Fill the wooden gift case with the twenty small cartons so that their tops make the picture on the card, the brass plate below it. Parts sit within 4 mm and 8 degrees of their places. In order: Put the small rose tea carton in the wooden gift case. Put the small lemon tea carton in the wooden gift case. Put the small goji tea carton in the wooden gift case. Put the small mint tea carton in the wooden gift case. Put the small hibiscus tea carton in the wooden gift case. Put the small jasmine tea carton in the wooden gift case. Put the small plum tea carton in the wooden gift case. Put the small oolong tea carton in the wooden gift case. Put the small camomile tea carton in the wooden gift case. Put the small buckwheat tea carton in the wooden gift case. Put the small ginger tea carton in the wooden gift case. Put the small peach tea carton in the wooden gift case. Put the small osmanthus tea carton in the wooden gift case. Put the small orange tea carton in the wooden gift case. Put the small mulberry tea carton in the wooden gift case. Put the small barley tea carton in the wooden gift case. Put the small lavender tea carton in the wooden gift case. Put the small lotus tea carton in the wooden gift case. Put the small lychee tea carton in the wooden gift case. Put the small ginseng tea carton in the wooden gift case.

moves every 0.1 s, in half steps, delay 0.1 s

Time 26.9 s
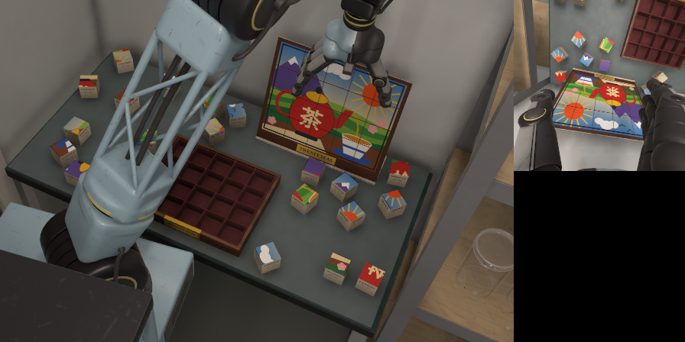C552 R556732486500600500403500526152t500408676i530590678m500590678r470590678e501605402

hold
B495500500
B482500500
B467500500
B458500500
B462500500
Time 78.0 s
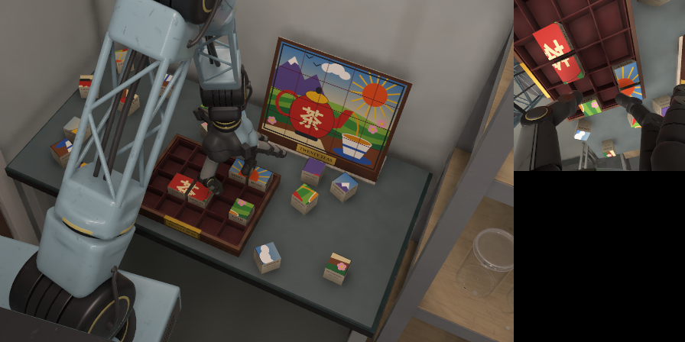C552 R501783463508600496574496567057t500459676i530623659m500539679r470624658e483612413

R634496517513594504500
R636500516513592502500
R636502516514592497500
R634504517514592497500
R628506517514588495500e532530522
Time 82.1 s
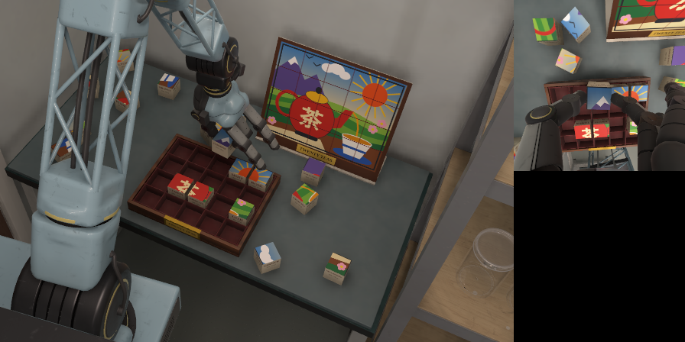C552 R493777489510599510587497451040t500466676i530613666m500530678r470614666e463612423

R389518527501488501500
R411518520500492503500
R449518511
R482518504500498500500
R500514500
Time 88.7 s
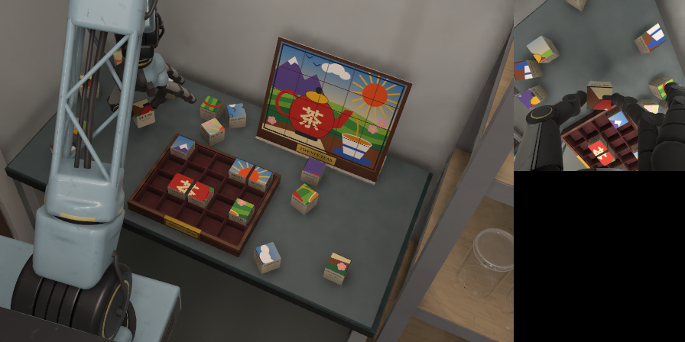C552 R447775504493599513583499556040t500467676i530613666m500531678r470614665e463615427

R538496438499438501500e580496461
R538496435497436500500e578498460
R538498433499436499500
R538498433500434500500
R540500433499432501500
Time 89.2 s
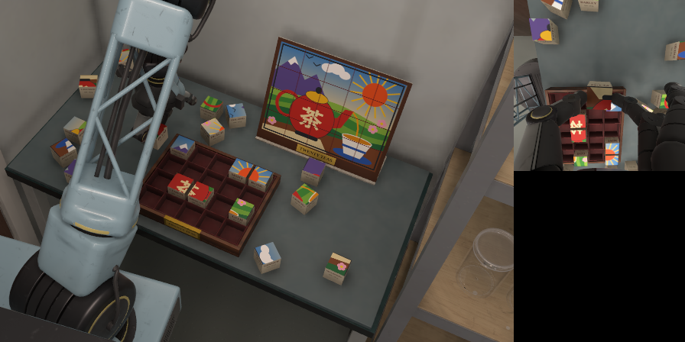C552 R456774490488599508546499589040t500467676i530613666m500531678r470614665e481613417

R543500430497428500500
R543504424497422500500
R544504419497416500500
R546506419499410501500e567510451
R544506421500408500500e563514453
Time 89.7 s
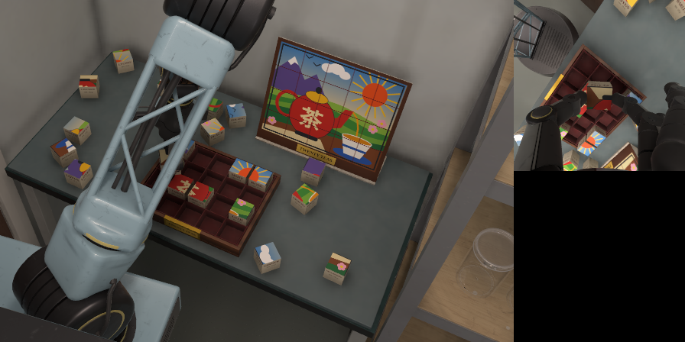C552 R468775468486599497472499596040t500467676i530613666m500531678r470614665e497613405

R541510427499410499500
R536510434499414499500
R529512447497426500500
R523514458497440500500
R513516473499462499500
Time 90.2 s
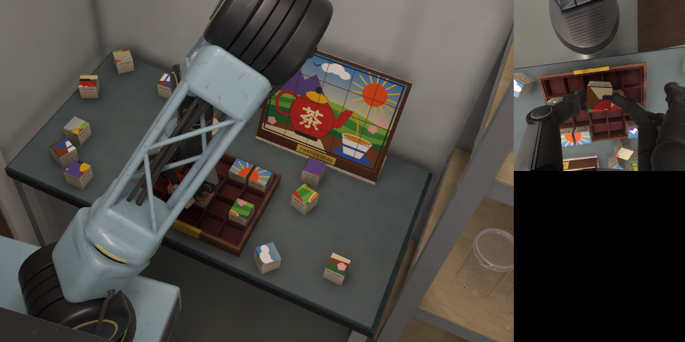C552 R477777452491599489414498551040t500467676i530613666m500531678r470614665e510616395

R506516489499484499500
R500514497
R500510500
R500506500
hold
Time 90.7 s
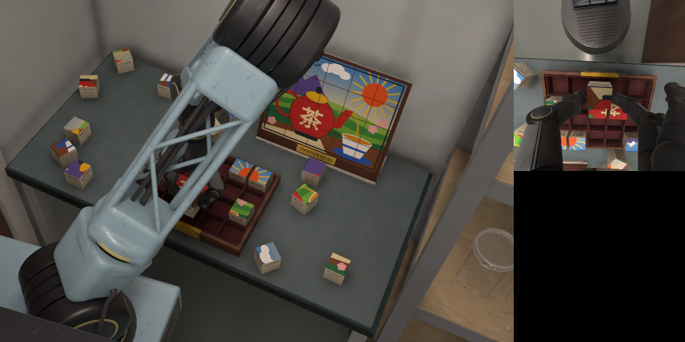C552 R479781449493599487409499541040t500467676i530613666m500531678r470614665e512618396

hold
hold
R500502500
R500516500500498500500
R500530500
R500538500e512524530
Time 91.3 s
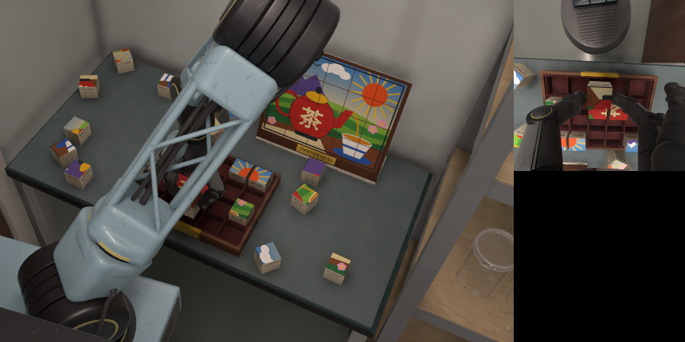C552 R479782449493599487409499541040t500467676i530613666m500531678r470614665e512619397

R500538500e512522530
R501530499e508518526
R500520500e503510517
R499510499501500499500e500506508
Re500502503
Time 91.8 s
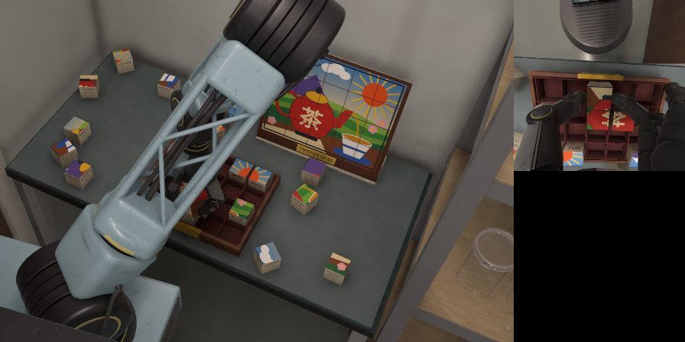C552 R479790449493599487408499540040t500467676i530613666m500531678r470614665e515624404

R500500500
hold
Rm500497499r500499501
R500500500t500501500m500499500r500499500
R500502500t500499500m500501500r500500499
R500504500r500501499
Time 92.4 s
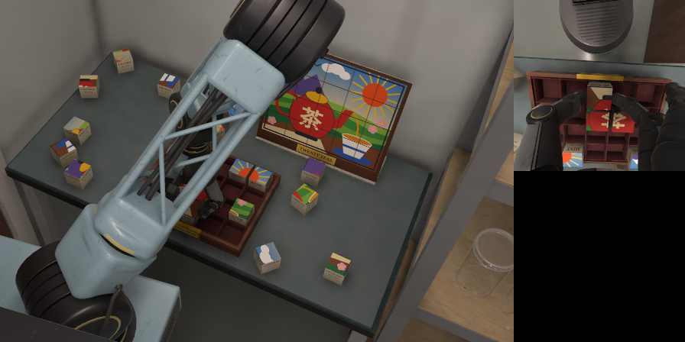C552 R478791449494599487408500540041t500467676i530613666m500531678r470613666e515624405

R500504500t500499500m500501500
R500504500t500498500m500501500
R500500500t500496500m500503500
R500482500t500493500i500504498m500506500r500503498
R501464504500498500500t500493500i500508495m500507500r500506495
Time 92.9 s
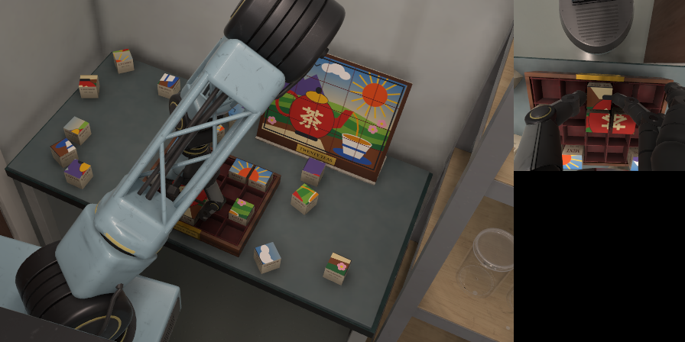C552 R478792449494599487408500540044t500465676i530613666m500533678r470615665e515625406

R504460530500490500500i500508494r500507494
R506468564503480500500i500506495r500506495
R509476598503472500500t500499500i500503497r500505496
R511482615503464500500i500505496
R514488626504458499500e526552550
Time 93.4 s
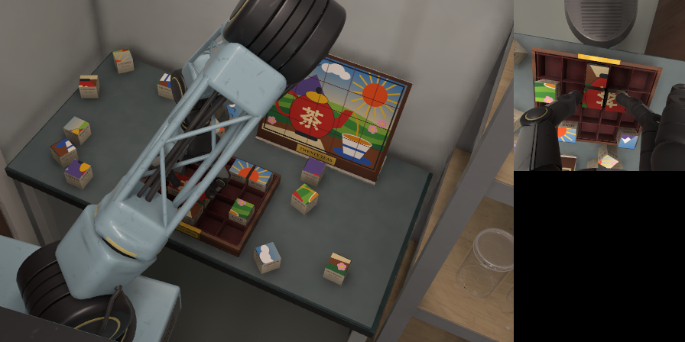C552 R480784458495599488405499531058t500458676i530621660m500540678r470622659e516624404

R519494632507456499500i500503497e528560554
R522498632507454499500i500501499e526562556
R526502633508454500500e523564555
R532506633508456500500e522568554
R541508628508460500500e522570551
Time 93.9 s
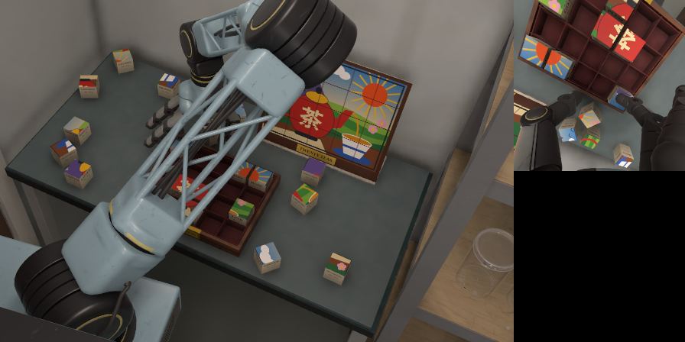C552 R485782494499600492401498489058t500458676i530625657m500540678r470625657e523640418

R548510618510466502500e522570543
R554512607510472502500e521566536
R558514586510480502500e521556524
R556516563508486500500e518544516
R536518534
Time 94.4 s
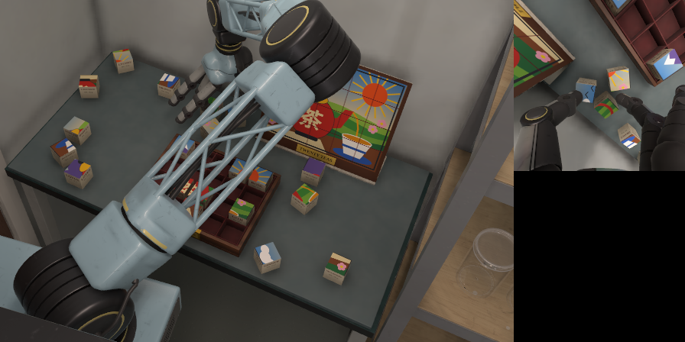C552 R497785523498600497408498461058t500458676i530625657m500540678r470625657e529658428

R514518512
R500512500
R499506499
hold
R500502500
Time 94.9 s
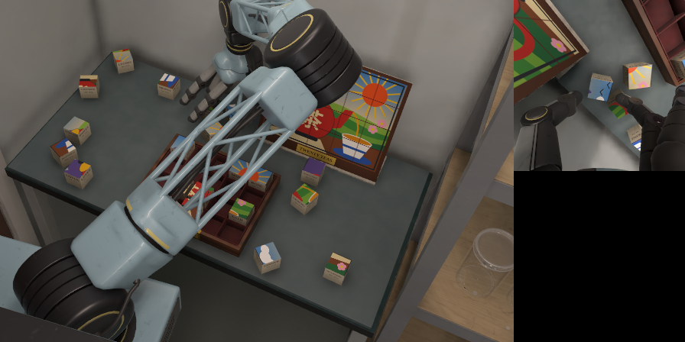C552 R501788527499600500409499459058t500458676i530625657m500540678r470625657e530662430

hold
hold
R500510500500498500500t500502500m500498500
R500520500t500506500m500495500
R500526500m500495500
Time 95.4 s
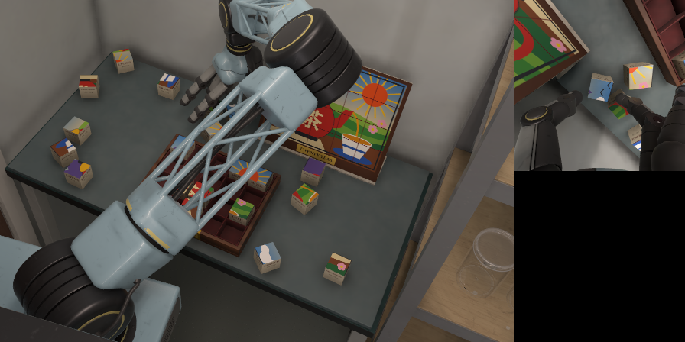C552 R501789527499600500409499459058t500458676i530625657m500540678r470625657e530662430

R499522499t500506500m500495500
R499514499t500506500m500495500
Rt500506500m500495500
Rt500506500m500495500
R500496500t500502499m500498499
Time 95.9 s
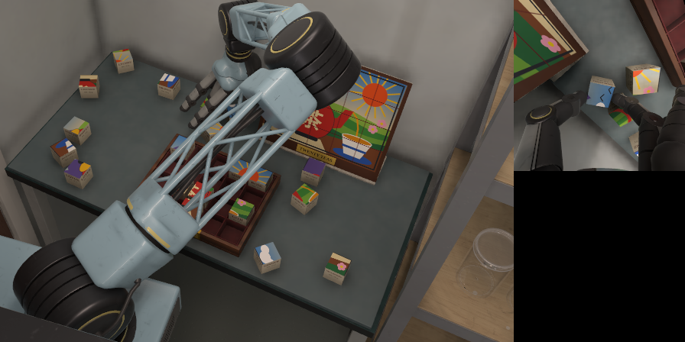C552 R501794527499600500409499458043t500466676i530625657m500533678r470625657e530665432

R500474500t500502499i500496503m500495499r500496504
R497446500500502500500i500494505r500493506e499474484
R492428497497514500500t500503499i500493506m500494499
R485428493494528497500t500504499i500494505m500495499
R469438491493548498500i500494504r500496503
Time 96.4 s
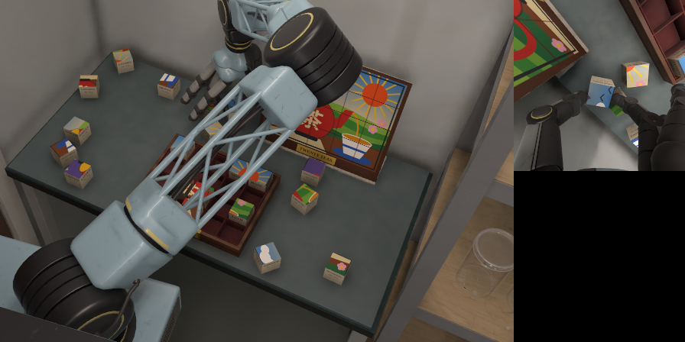C552 R501785527499600499408499461041t500467676i530620661m500532678r470619662e529660429

R456450484494564500500
R459466473496578501500i500498502r500496503e463448491
R464476460496586501500e466446483
R470484449499590501500e466440474
R474490442500590500500i500501499e464434468
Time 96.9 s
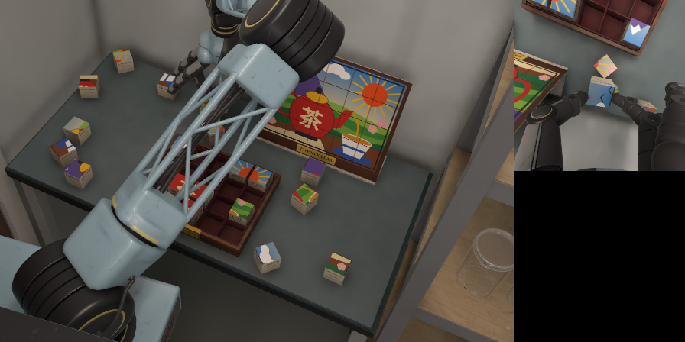C552 R491773521498600496402499519041t500467676i530615665m500532678r470614666e520645427

R478498435500590500500i500503498
R481504432500590500500
R483508430501592499500i500500499
R484508429501594499500i500501499
R488512433500594497500i500499500e442450481
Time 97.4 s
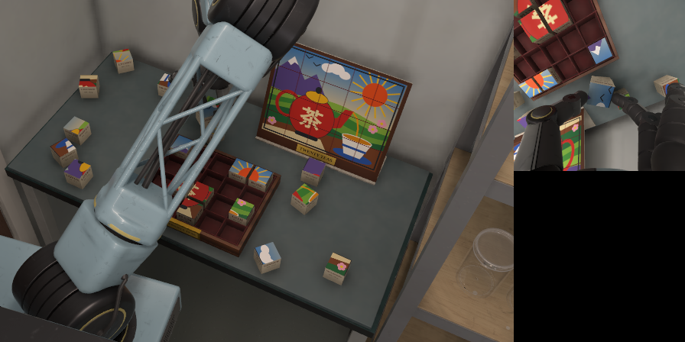C552 R486773505497600499447499585041t500467676i530616664m500532678r470614666e507628419

R491516439500590497500i500497502
R494518448499580499500
R494518456499568499500
R496520473499544499500
R499520490499520499500
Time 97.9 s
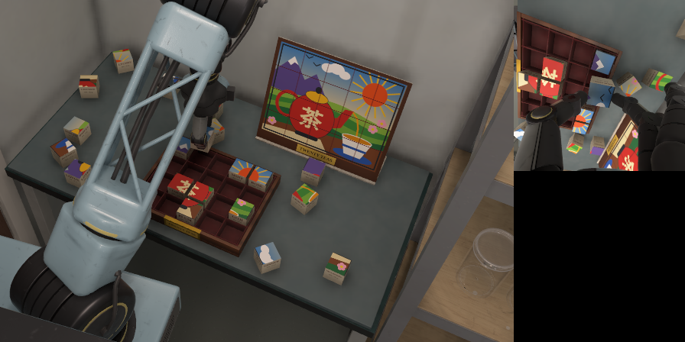C552 R484777490499600501519499598041t500467676i530613666m500532678r470613666e493618417

R500514500
R500508500
R500504500
hold
hold
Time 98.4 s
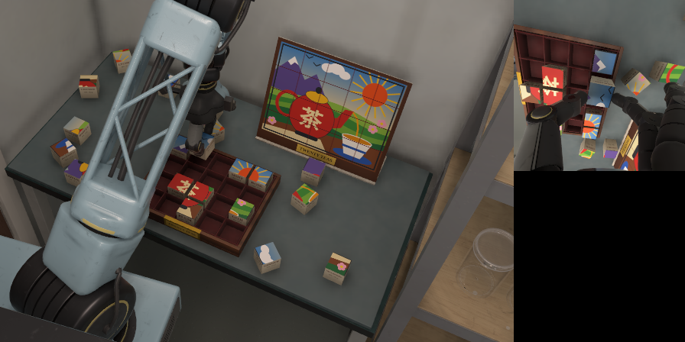C552 R484780489500600501528499596041t500467676i530613666m500532678r470613666e492618419

hold
R499514499500496500500
R497532500500494500500
R499542501
R499538501500498500500
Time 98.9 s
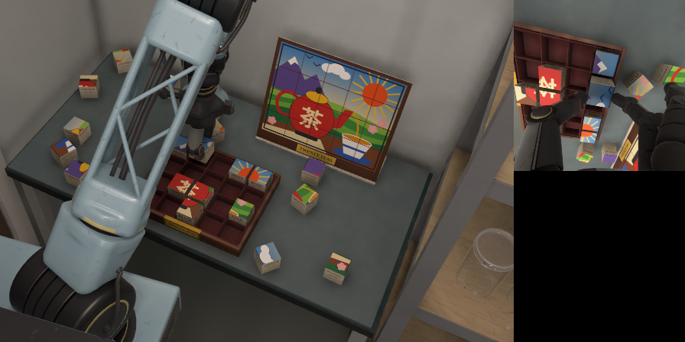C552 R483785489500600501525499597041t500467676i530613666m500532678r470613666e492620421

R501530499
R500522500
R500510500
hold
hold
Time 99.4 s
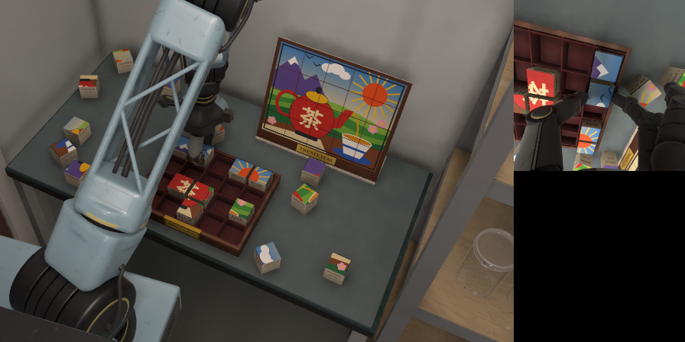C552 R483791489500600501525500597041t500467676i530613666m500532678r470613666e493624426

hold
R500502500t500502500m500496499
R500502500t500501500m500499500
R500504500t500499500m500501500
R500504500
R500504500t500499500m500501500
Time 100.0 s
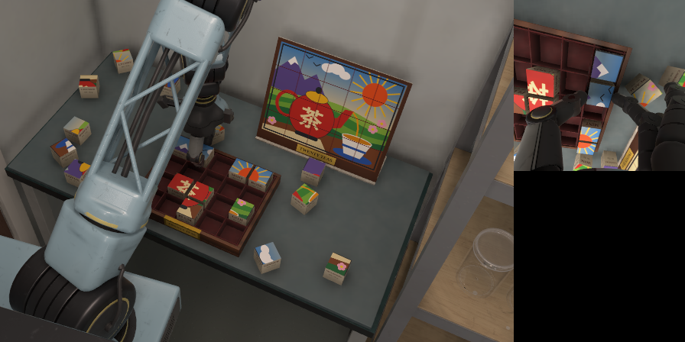C552 R483791489500600501525499597042t500467676i530613666m500532678r470613666e493624426

R500500500t500499500m500501500
R500482500t500497500m500503500
R500464503499496499500t500493500i500504497m500506500r500504497
R503460523500476497500i500508494r500507494e510492482
R502468548500454497500i500509493r500509493e521508496
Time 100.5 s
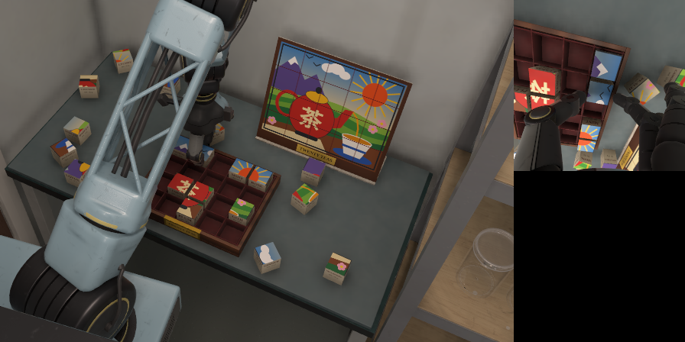C552 R483788489500600500524500597049t500463676i530613666m500536679r470614666e492623424

R505482571500432494500i500507494r500507494e527524513
R504488585503418492500i500504496r500504496e528534523
R503494592506410492500i500503498r500502498e535544527
R506500598506408492500e539548529
R507506596509408492500e543554527
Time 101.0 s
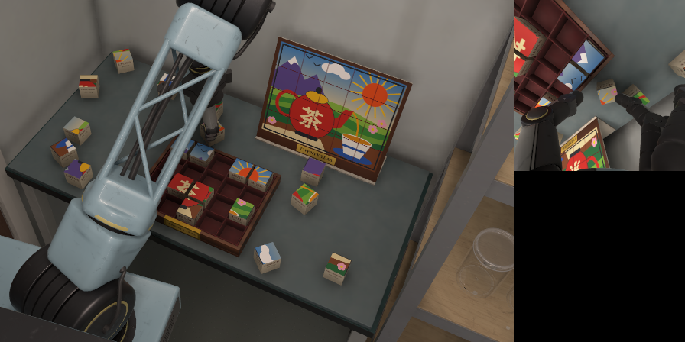C552 R484783507504600504464498593057t500459676i530624657m500539679r470623658e499629427

R506510592510412493500
R506512575510424496500
R506514561507440499500i500501499
R504518535504464499500i500501499
R501518513
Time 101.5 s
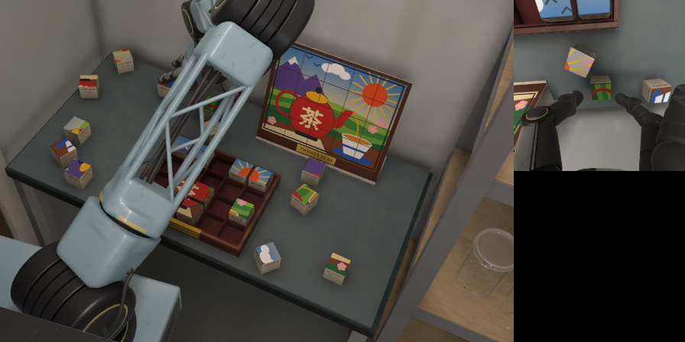C552 R486785528502599513412496547057t500459676i530624658m500539679r470624657e510643434

R499512499503498500500
R499506499
Ri500502498
hold
hold
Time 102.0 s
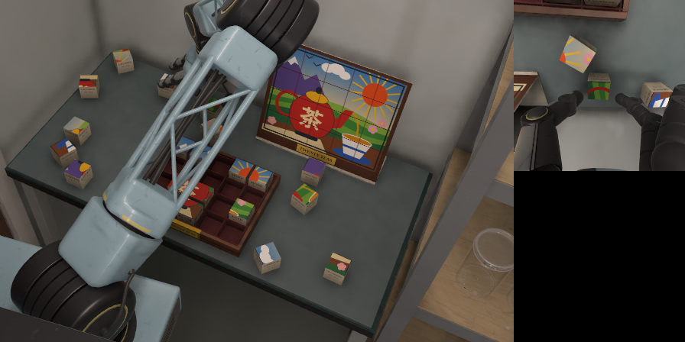C552 R486788530502599514409496541057t500459676i530623658m500539679r470624657e512646435

hold
R500514500500502500500t500502500i500502498m500497500
R500526500500504500500t500506500m500494500
R500528500
R500522500t500506500m500494500
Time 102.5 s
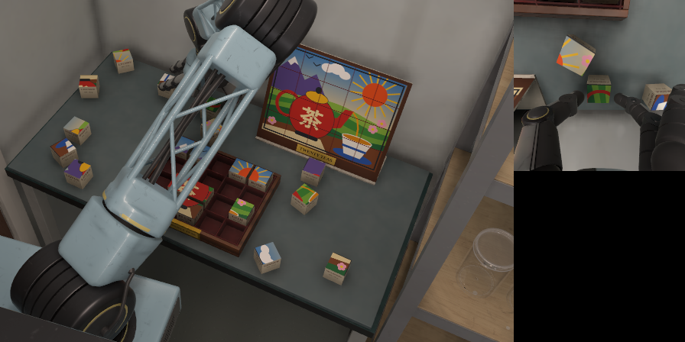C552 R486792530502599514410496542050t500462676i530622659m500535679r470624657e511647436

R500514500t500506500m500494500
R500508500t500506500m500494500
R500502500t500501500m500498500
R499496499t500503499i500501499m500495498r500497502
R500474500i500499501r500494505
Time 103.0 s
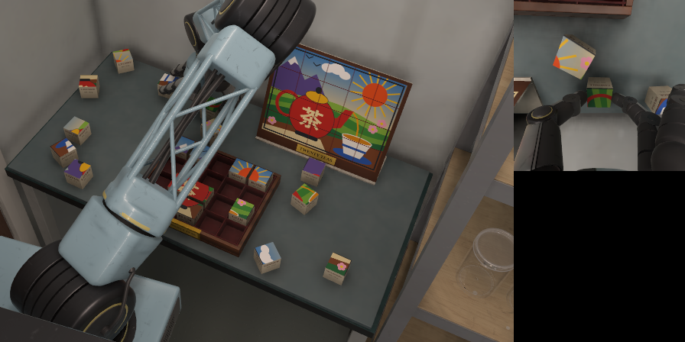C552 R486794530502599514410496543041t500467676i530622659m500531679r470624657e511648438

R497450497500504500500t500504499i500498502m500494499e500474477
R483436480500520500500r500496504
R468442459500538500500i500498501r500495504
R454452436500556500500r500495504
R453462417499568501500i500498501
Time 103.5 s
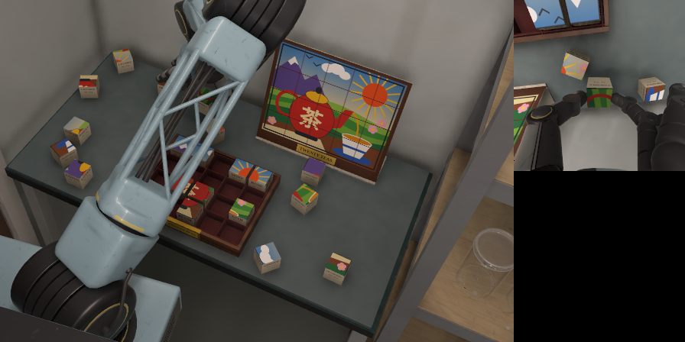C552 R481782525505599514419495558040t500467676i530618662m500530679r470616664e506639432

R455474405499574501500i500495503r500497502
R455482399497576500500e417432469
R453488395497578500500e418440471
R456492392497580500500e421446471
R458498388497582500500e424454471
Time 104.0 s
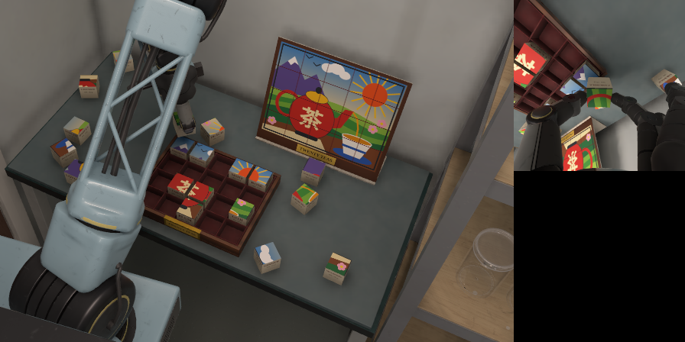C552 R470776499512599508473495596040t500467676i530613665m500530679r470613666e484619424

R458504388497580500500e432462474
R462508395497572500500
R469510413499560501500
R478514437499544501500
R488518467497524500500
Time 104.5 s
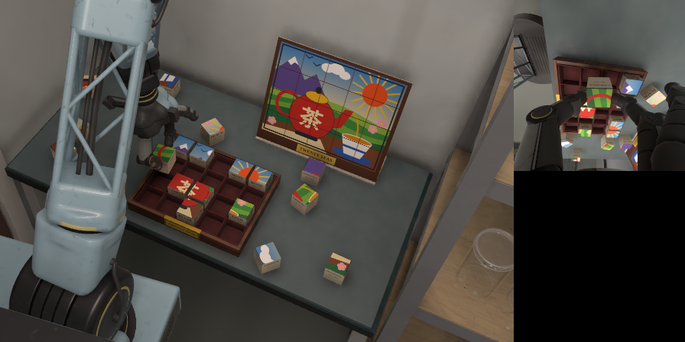C552 R461778473514599499535496594040t500467676i530613665m500530679r470613666e467609417

R497518491
R500514500
hold
hold
R500500500
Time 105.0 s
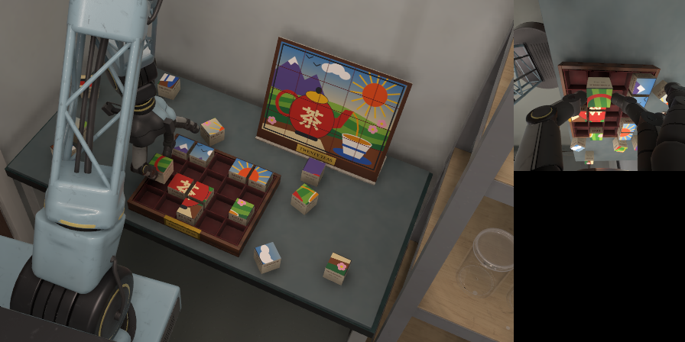C552 R460781471514599497541497591040t500467676i530613665m500530679r470613666e465610419

hold
hold
R500516500
R497532500
R499540501
R499536501
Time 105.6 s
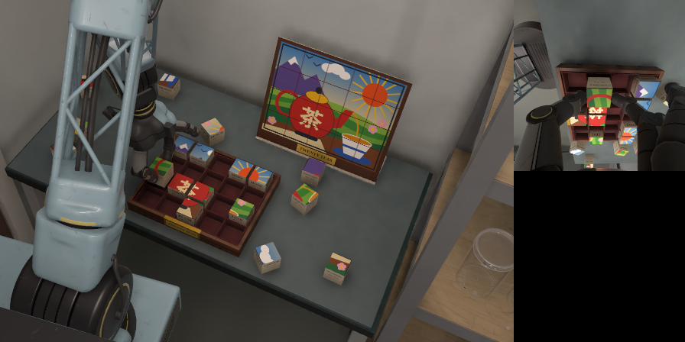C552 R460785471514599497541497591040t500467676i530613665m500530679r470613666e465612422

R501528499
R499520499
R499510499
R500504500
hold
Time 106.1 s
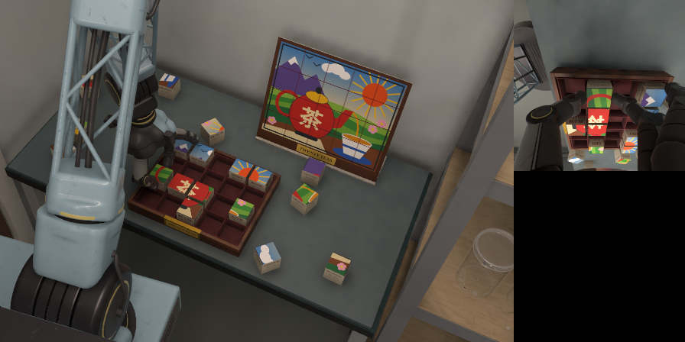C552 R460791471514599497541497591040t500467676i530613665m500530679r470613666e463616428

hold
R500500500t500503500m500496499
R500502500t500501500m500499500
R500504500t500499500m500501500
R500504500
R500504500t500499500m500501500
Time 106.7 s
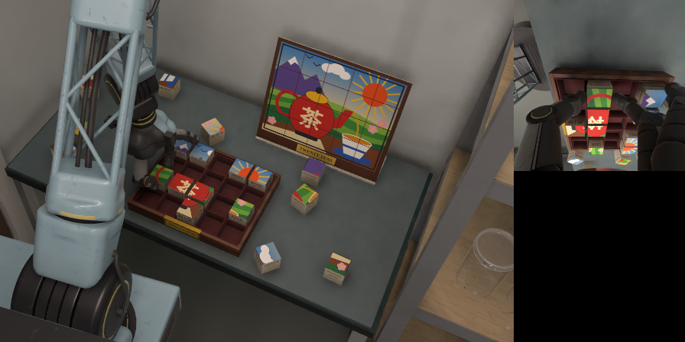C552 R460791471514599497541497591041t500466676i530613665m500531679r470613666e463616429

R500500500t500499500m500501500
R500482500t500497500m500503500
R496464501t500494500i500504498m500506500r500504497e510480468
R474460505501502501500t500492499i500507495m500508499r500508494e503478469
R452468513503506503500t500495499i500508494r500509493e490486481
